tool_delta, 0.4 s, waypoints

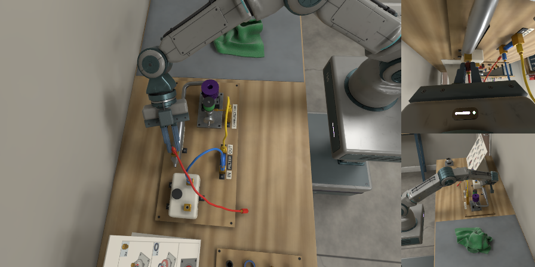R -113 659 213, 11 68 -73, 98 2 17, 12. Camera 759, -6 93 35, 100 6 0

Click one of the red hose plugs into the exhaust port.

R514500514499503501488
